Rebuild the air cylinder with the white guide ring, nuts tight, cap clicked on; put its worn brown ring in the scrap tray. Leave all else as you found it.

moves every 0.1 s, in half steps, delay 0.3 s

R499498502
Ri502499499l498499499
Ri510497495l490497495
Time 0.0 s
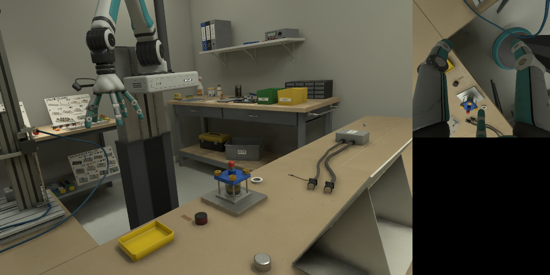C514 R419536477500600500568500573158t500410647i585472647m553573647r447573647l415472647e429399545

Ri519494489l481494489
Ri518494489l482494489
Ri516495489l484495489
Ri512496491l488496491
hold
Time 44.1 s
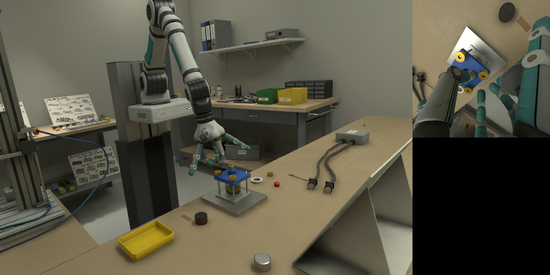C514 R503581473517598499455508589033t500476646i613464629m514520647r486520647l387463629e461445536

hold
R499500502
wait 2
R497498501
hold
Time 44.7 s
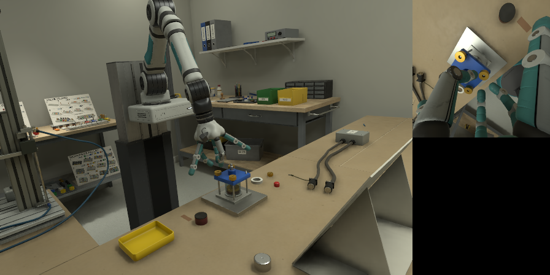C514 R503581473518598499455509589033t500476646i613464629m514520647r486520647l387463629e461445536

R497502501
R497518501
R499536502
R499540502
R497534501t500501500m499498500r501499500
R497518501500500500500t500505500m497496500r503496500
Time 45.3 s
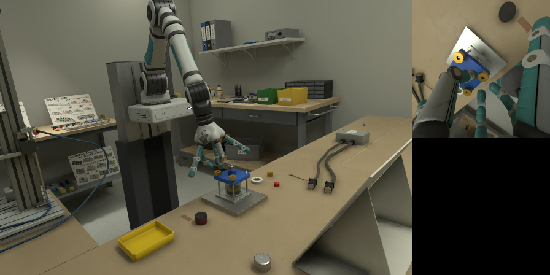C514 R503584473518598499455509589033t500476646i613464629m514520647r486520647l387463629e461445535

Rm497496500
Rt500505500m497496500r503496500
Rt500505500m497496500r503496500
Rt500501500m497495500r503495500
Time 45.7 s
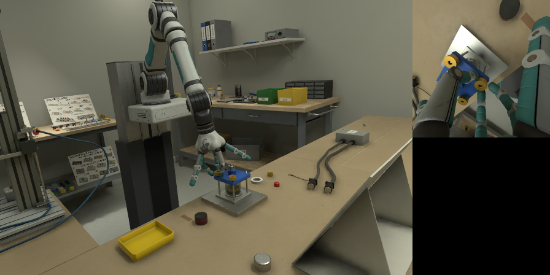C514 R503590473517598499455509589027t500479647i613464629m513518647r487518647l387463629e463449531

Rt500502499m498498499r501498499
Rt500506496i498500502m496495496r503495496l502501502
Rt500511494i495501505m494493494r505493494l506502505
Rt500511494i493502506m494492495r506492495
R499498502498492499500i492503507m495492495l506502505
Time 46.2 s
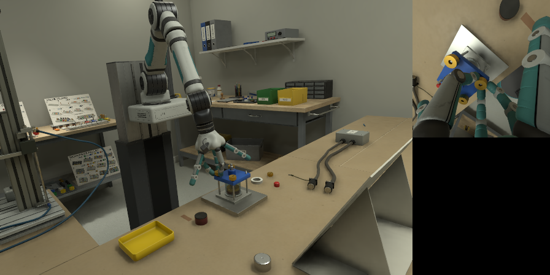C514 R503590473517598499455509589021t500481647i613464629m511515648r489515648l387463629e463449531

R499498502492458499500i493502505l506502505
R497498501485420501500i496501503l506502505
R497498501482402502500i497501502r505493496l506502504
R500498500482398502500i496501503m498490495r506494496l506502504
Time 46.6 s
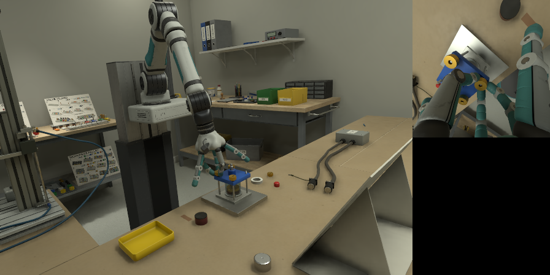C514 R503590473517598499453509588020t500482646i605466636m510515647r490514646l393465634e463449531

R500498500483398500500i497501502m501488495l506502504
R498498499481398499500t500510495m505486496r503495497l507502504
R499496497481398499500t500512494i500500499m508483496l505502503
R500496494479398499500m510483497r504495497
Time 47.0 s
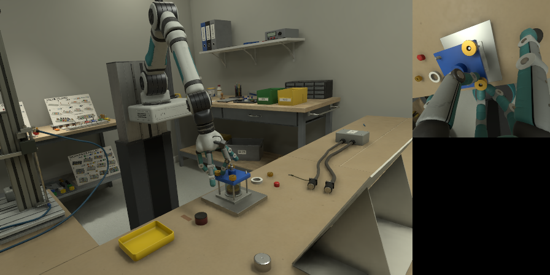C514 R503591474517599500409516538020t500481646i600467640m505518646r490514646l400467640e463449531

R501496492479398499500t499512493l503501501
R503494491479398499500t499511494m513483497r505497498
R505492487479398499500t500508496m507488498l503501501
R507494488479398499500
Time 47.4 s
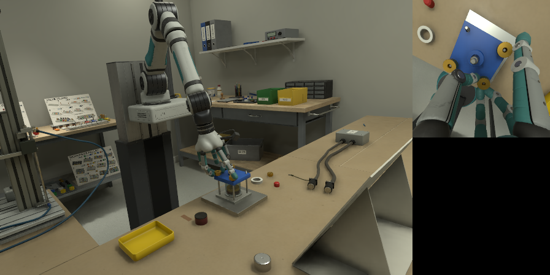C514 R502591475517599500409516462017t500483646i595469643m499519644r490509644l406470643e463449531

R508494490479398499500
R509494493479398499500
R510494495481398499500
R510494497480398501500
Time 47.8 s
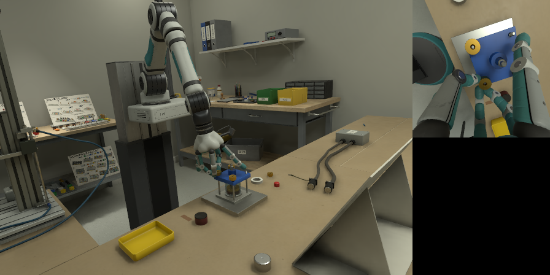C514 R502591474517599500461507408013t500485645i595469643m499517644r490506643l410471644e463449531

R509496499480398501500
R510496502481398499500
R509496505481398499500
R508496507481398499500
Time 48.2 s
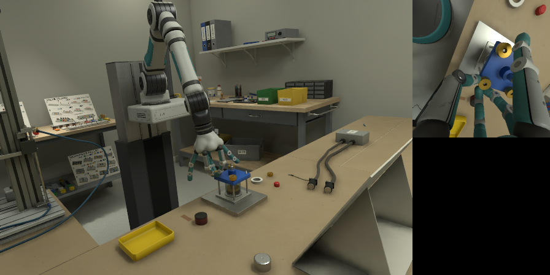C514 R501591473517599500536493407014t500485645i595469643m499517645r489507644l410471645e463449531

R507496509482398502500t500504498i503499498m503493498r504500499
R507496511482398502500t500501500i501500500m500499500r501500500
R504498512485412501500t500499500m500500499r500500499
R501500513498482499500m501500500
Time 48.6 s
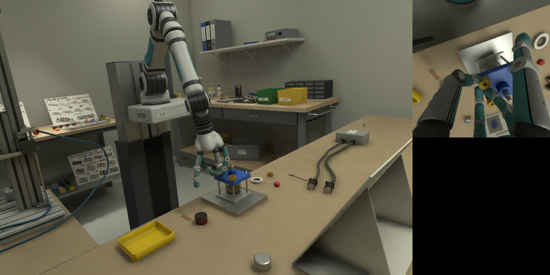C514 R502590472517598499586484451014t500485645i595469643m499518645r489507644l410471645e463449531

R500500511511560498500t500500499m502500500r501501499
R499500508518596498500i499500500m502500500
R500500506520604499500t500498499i503499498m507503500r500506500l496499498
R499500504520604499500t500495500i510497493m511503501r500508501l488496493
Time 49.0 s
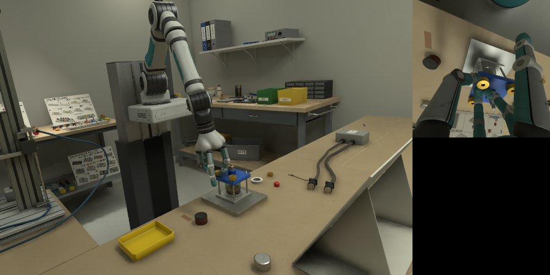C514 R503590473517599499598483510019t500482646i595469643m498519645r486507645l410471645e463449531

R499500504518604498500t500494500i512496492m513501501r500509501l484495490
R499500502518602498500t500496501i510497493m508499501r500508501l485495490
R499498502518602498500t500500501i507498494m504498501r500503501l489496491
R497498501518602498500l493498494
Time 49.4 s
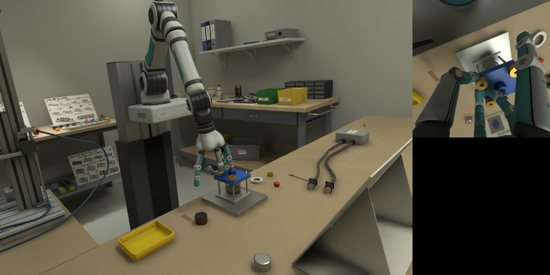C514 R503590473517599499578486440025t500479645i598468641m505521645r486513645l406469642e463449531

R497498501518602498500i505498495
R497498501518602498500l497499498
R500498500518602498500i503499497
R500498500518600498500
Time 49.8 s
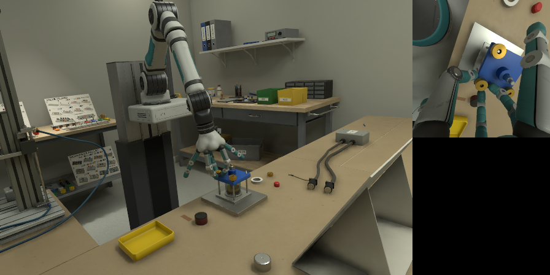C514 R503590473517599499513497401032t500476647i609465633m513520647r486520646l390464631e463449532

R497498501518600498500
R497498501518602498500
R499498502518602498500
R499498502518602498500
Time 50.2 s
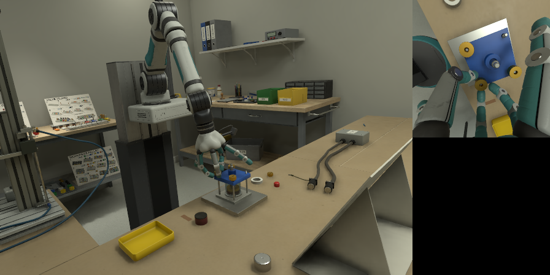C514 R503590473517598499441510420031t500477647i612464629m514519647r486519647l387463629e463449531

R497498501518600498500
R497498501518600498500
R497498501519602501500
R499498502519602501500t500503500m499497500r502498500
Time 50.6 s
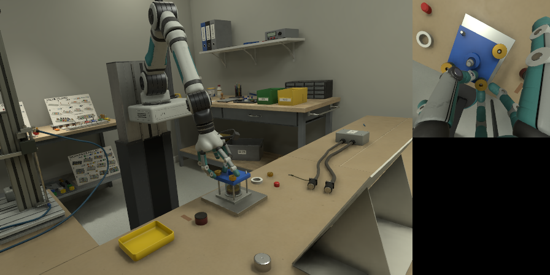C514 R503590473518598499403517486031t500477647i613464629m514519647r486519647l387463629e463449531

R499500502518602498500t500505500m497495500r503496500
R499500502516594497500t500505500r503496500
R498498499511558500500t500505500m497495500r503496500
R497498501504520501500t500500499m499499500r503496500
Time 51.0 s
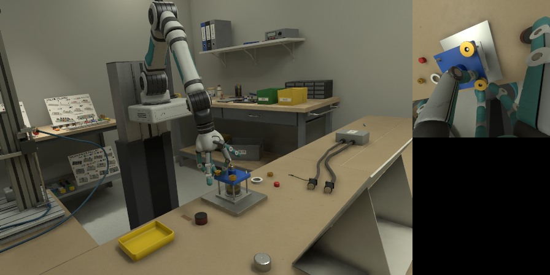C514 R503590473517599499421514559030t500477647i613464629m513519647r486519647l387463629e463449531

R499498502t500502499m498498499r501499499
Rt500506497i499500502m496496497r503496497l501500501
R500498500498492499500t500510495i495501504m495494495r504495496l505502504
R498498499492458499500t500509496i494502505m495494496l507502506
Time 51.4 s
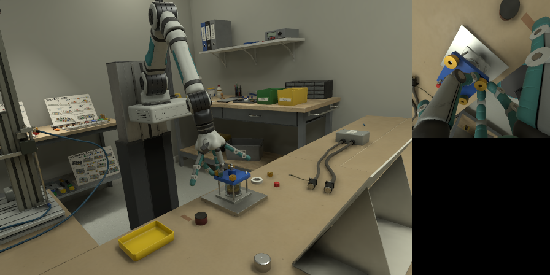C514 R503590473517599499455508589022t500481647i613464629m512515648r489515647l387463629e463449531

R497498501485420501500i492503507l506502505
R499496502483402500500i494502504l506502505
R500498500483398500500t500509495i497501502m496493496r505495496l506502505
R500498500480398501500t500511495i498500501m498491496l506502504
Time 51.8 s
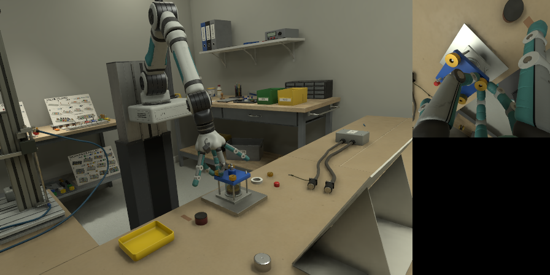C514 R503590473517598499444511582021t500482646i607465634m511515647r489515646l392465633e463449531

R499498502480398501500r505495497l506502504
R499498502483398500500t500510495
R498498499483398500500i503499498l505502503
R498498499481398499500
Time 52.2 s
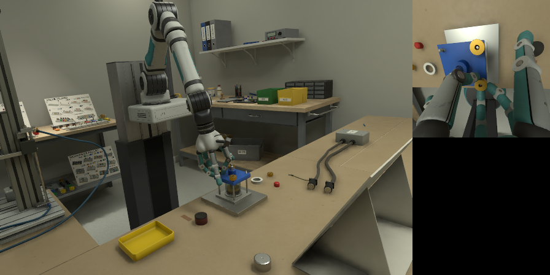C514 R503590473517599499403517519020t500482647i597468642m509515646r489514646l398467639e463449531

R499498502481398499500
R500498500482398502500l503501502
R498498499482398502500
R498498499481398499500
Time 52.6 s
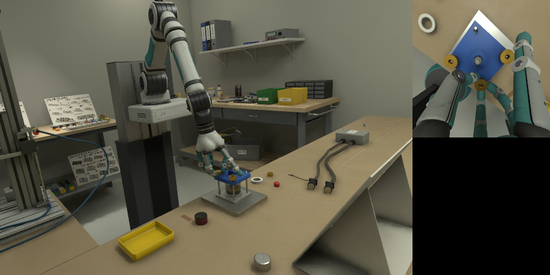C514 R503590473517599499418514445020t500482647i596468642m510515647r488514646l404469642e463449531

R498498499481398499500
R498496499483398500500
R500498500482398502500m497490496l500500499
R500498500480400501500
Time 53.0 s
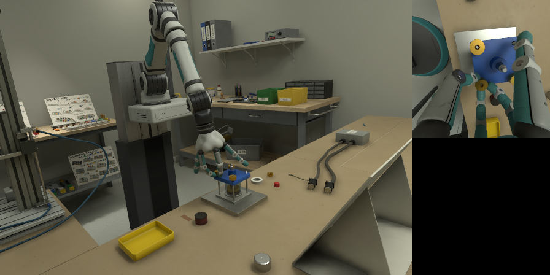C514 R503590473517599499480503402020t500483647i597468642m511515647r489514646l407470644e463449531

R498496499481400499500t500508496m496490495l501500500
R498498499481398499500r506494496l503501501
R500498500480398501500
R500498500480398501500
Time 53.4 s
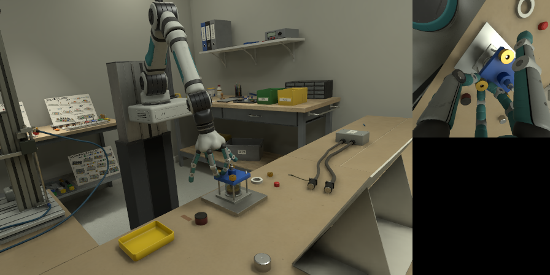C514 R503590473517599499553490416020t500483646i597468642m511515648r489515647l408470644e463449531

R500498500483398500500
R499498502483398500500
R499498502481398499500
R499498502481398499500t500506497m495491495r504494497
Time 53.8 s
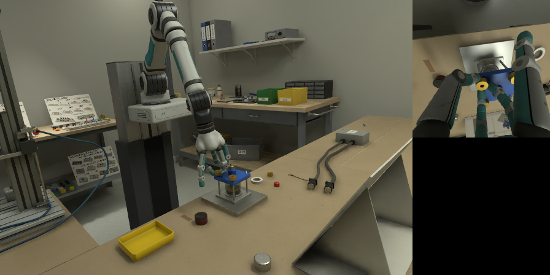C514 R503590473517599499594484469020t500483646i597468642m512515648r489515647l410471645e463449531

R499498502482398502500t500503499i501500499m498496498r502497499
R499500502482398502500t500500499i501500500m500501500r500500499
R499500502489438500500t500499500m501501500r500501500
R497500501503518499500i501499499
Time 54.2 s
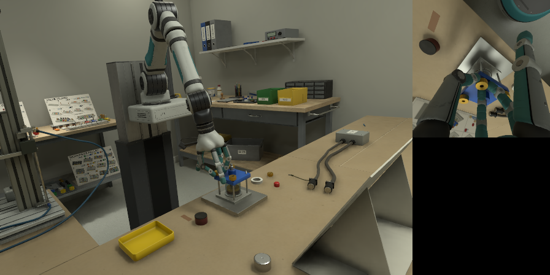C514 R503590473517598499583486554020t500483646i597468642m512515648r490516647l411471645e463449531

R497498501513578499500t500499500m501500500r500501500
R497498501518600498500t500498500i501500500m502502500r499502500l498499499
R499498502518602498500t500496500m503504500r497503500
R499498502518602498500i501500500m502503500r497503500
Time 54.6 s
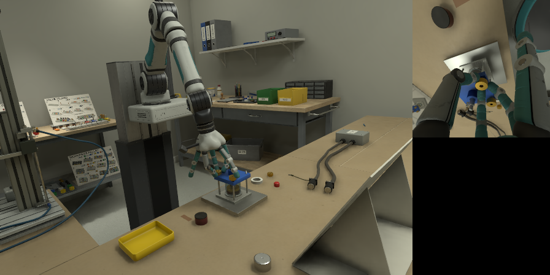C514 R503590473517599499559490581023t500481646i597468642m513516648r489517647l411471645e463449531

R499498502518602498500i506498495r498501500l490497494
R497498501518602498500i511496491m500500499l484495490
R498498499517602500500i511497491m499500499l484495490
R498498499517602500500i509497492l488496491
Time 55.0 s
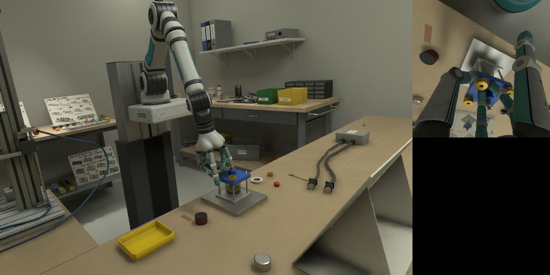C514 R503590473517598499597483517030t500478646i597468642m515519648r487519647l409470644e463449531

R499500502518600498500i506498495l493498494
R499498502518600498500
R500498500520602499500
R500498500518602498500l498499499
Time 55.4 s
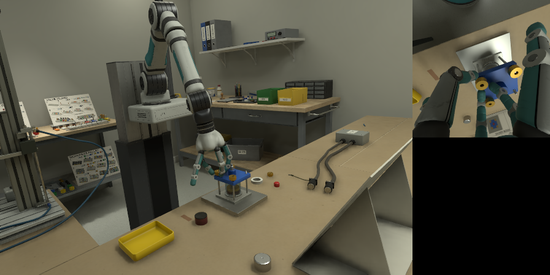C514 R503590473517599499580486442030t500477646i608465633m514518646r486519647l392465634e463449532

R497500501518602498500
R497498501518602498500
R497498501518602498500t500499500i501500499
R499498502518600498500
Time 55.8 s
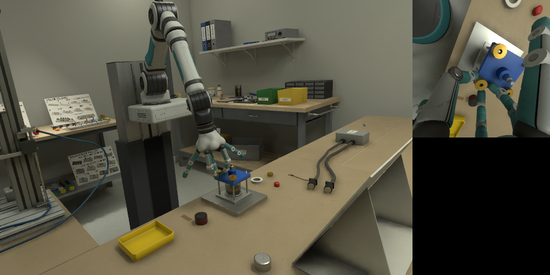C514 R503590473517599499517496402031t500477646i612463630m514519647r486519647l388464630e463449531

R499498502518600498500
R497498501518602498500
R497498501518602498500
R497498501518602498500
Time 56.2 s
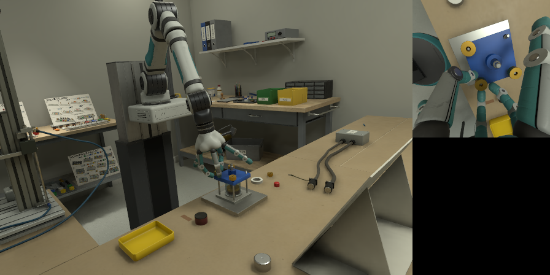C514 R503590473517598499444509418031t500476646i613463629m514519647r486519647l387463629e463449531

R499498502517602500500
R499498502519600501500
R500498500518600498500
R498500499518602498500t500502500m499498500r501498500
